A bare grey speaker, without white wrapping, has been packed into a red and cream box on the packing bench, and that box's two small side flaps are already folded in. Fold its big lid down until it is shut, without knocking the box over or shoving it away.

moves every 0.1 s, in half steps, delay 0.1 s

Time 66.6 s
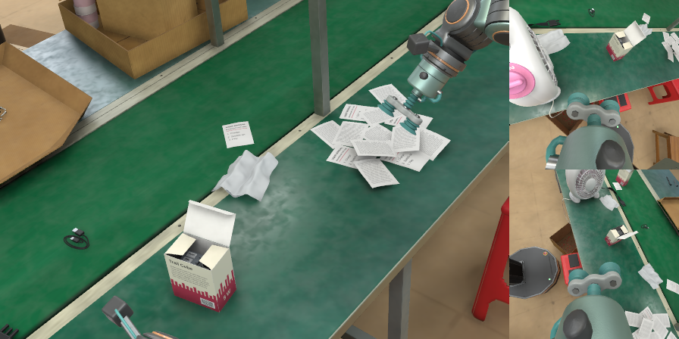C538 R540664484438576479435466568040e633656476 L449688389484578561593491537040e463664288

hold
R489508505498506501500
R473522514496514501500
R456536524491522501500
R440546530490528502500
R435552533488532504500
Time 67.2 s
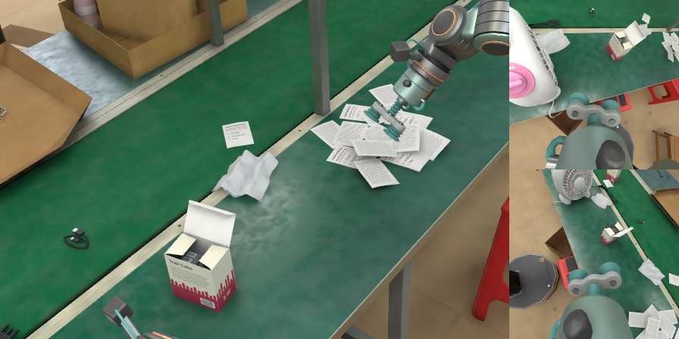C538 R529672490434574486449470581040e630660481 L449688389484578561593491537040e463664288

R432554533486534505500
R432552533487534506500
R434554534487534506500
R434554534486532508500
R435552533487532509500
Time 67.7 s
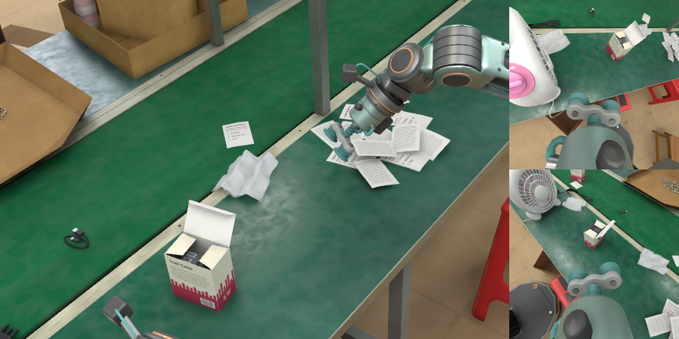C538 R512686498428570497475479595040e620667488 L449688389484578561593491537040e463664288

R434552534487532509500
R434552534485532510500
R432554533485532510500
R434554534485530510500
R434554534485530513500
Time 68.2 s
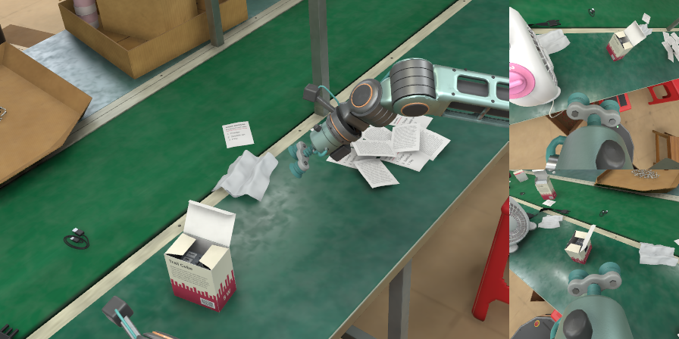C538 R492702509423563510508494599040e608674492 L449688389484578561593491537040e463664288

R434554534485530513500
R435550533485528513500
R439548531488526514500
R450540526489522512500
R462530519490518510500
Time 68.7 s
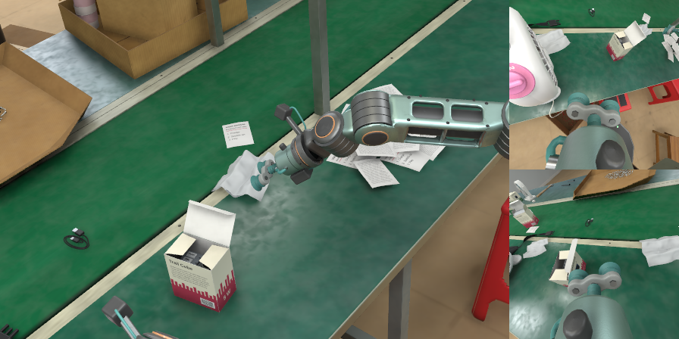C538 R477714516420556520530508595040e594682494 L449688389484578561593491537040e463664288

R476518512495512506500
hold
hold
hold
hold
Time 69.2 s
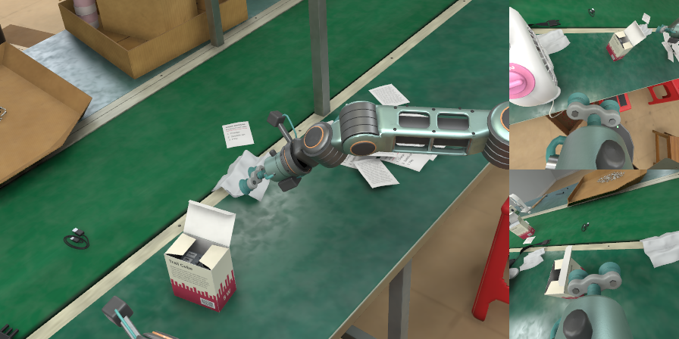C538 R474716518420555523534512593040e592684495 L449688389484578561593491537040e463664288

R481518501
R461538503
R448550502
R443554499
R442544487
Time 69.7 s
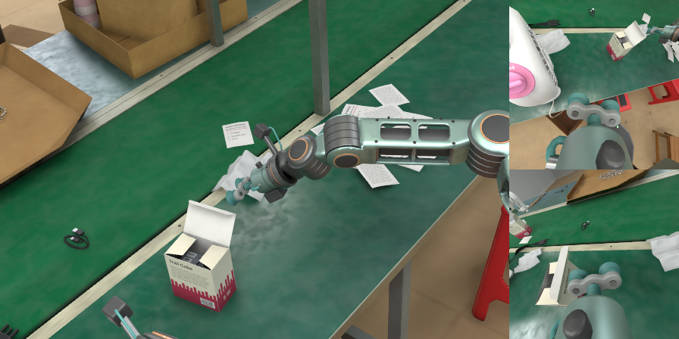C538 R463726518420555523534512593040e581689493 L449688389484578561593491537040e463664288

R444530476
R457502467
R470478457503498500500
R475470454512490496500e476484483
R474480452524484493500
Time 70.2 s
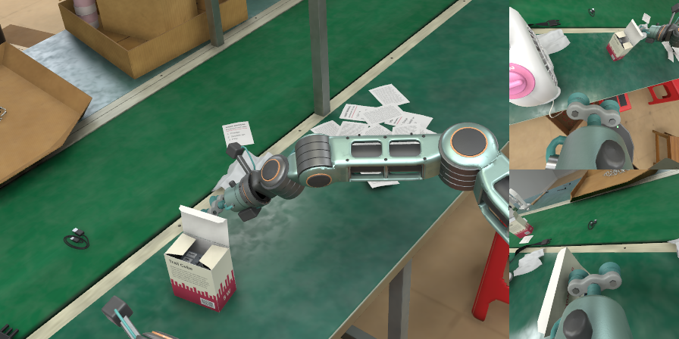C538 R452726508419555522531507595040e570688488 L449688389484578561593491537040e463664288

R469494449529482492500
R470506450529482492500
R475516457527482493500
R479524463523484494500
R484528474514490495500
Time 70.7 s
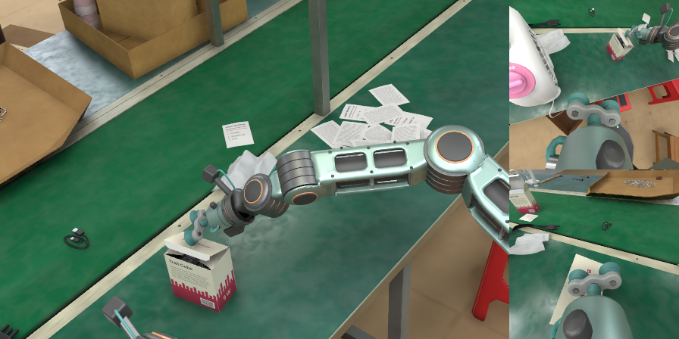C538 R444728496420555523515481597040e562686483 L449688388484578561593491537040e463664288

R490528482
R497526492
R503524500
R502526503
R500528500
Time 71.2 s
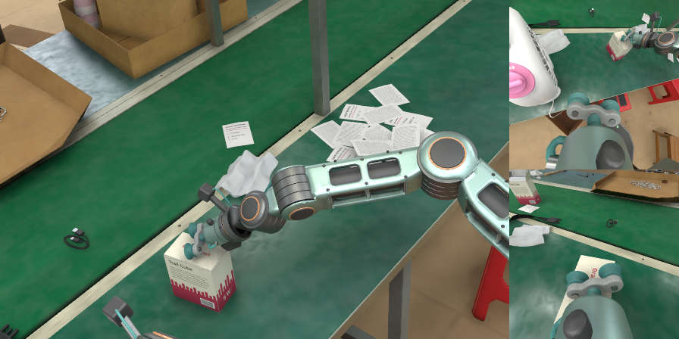C538 R443733494419554523513479597040e561688483 L450688388484578561593491537040e463664288

hold
R502526499500498497500
hold
hold
R503502500
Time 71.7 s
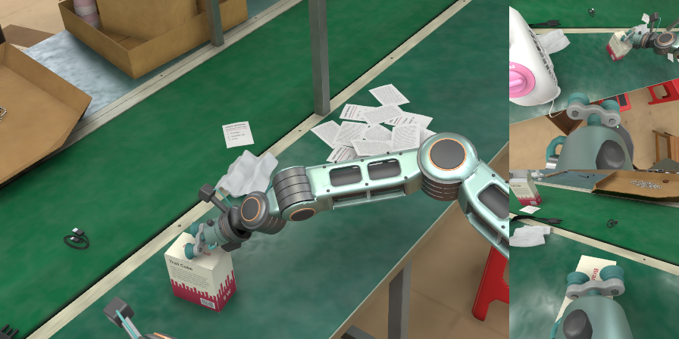C538 R443733494419554522513480597040e561689483 L450688388484578561593491537040e462664288

R504478499
R509448499
R520424493500502503500
R541424489494504502500
R556434485491506501500
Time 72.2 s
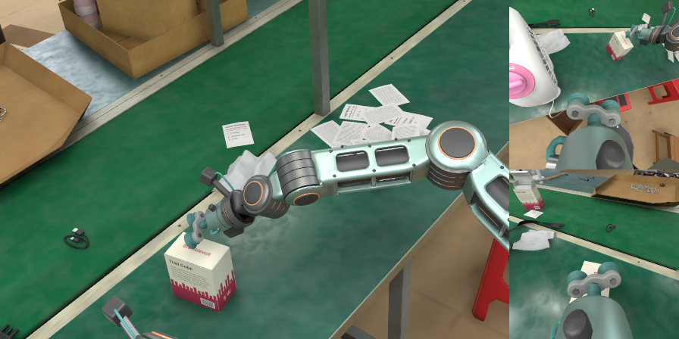C538 R450718492419555522514482597040e566680483 L449688388484578561593491537040e463664288

R568452482490508502500
R576466479490508502500
R577476481490508502500
R574482480490506502500
R566490483490506502500
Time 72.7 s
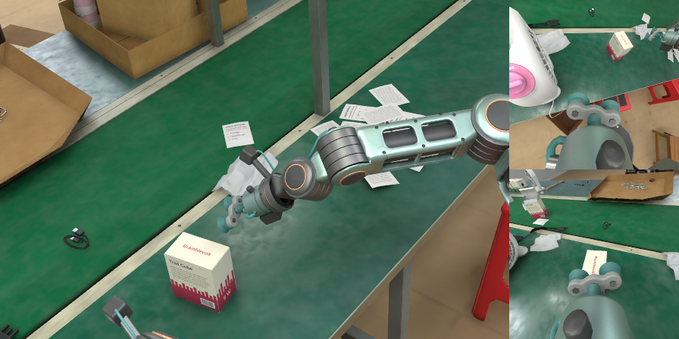C538 R468710487419554523521491597040e585674488 L449688389484578561593491537040e463664288

R556496485491506501500
R530498491
R509500496497500500500
hold
hold
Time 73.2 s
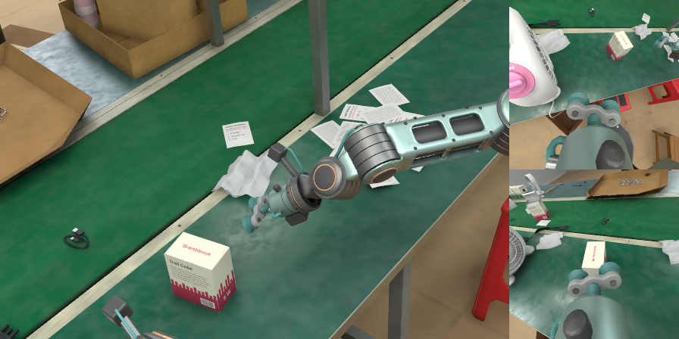C538 R476710485419555522524495597040e591673490 L449688389484578561593491537040e463664288

hold
hold
hold
hold
hold
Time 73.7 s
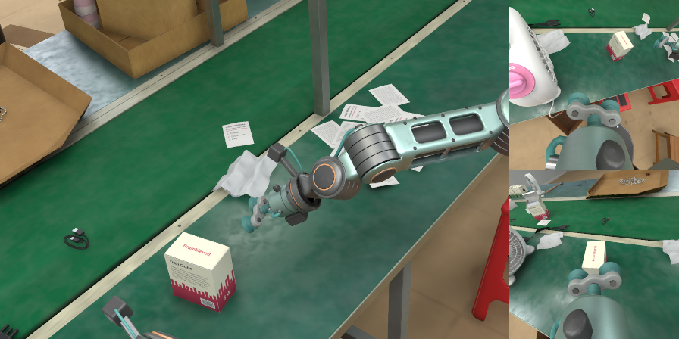C538 R476710485419555522524495597040e591673490 L449688389484578561593491537040e463664288

hold
hold
hold
hold
hold
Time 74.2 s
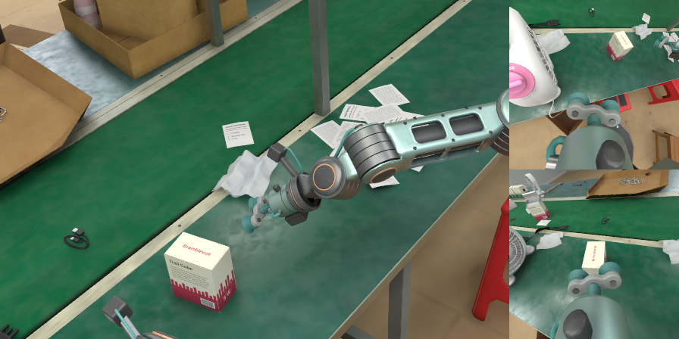C538 R476710485419555522524495597040e591673490 L449688389484578561593491537040e463664288

done
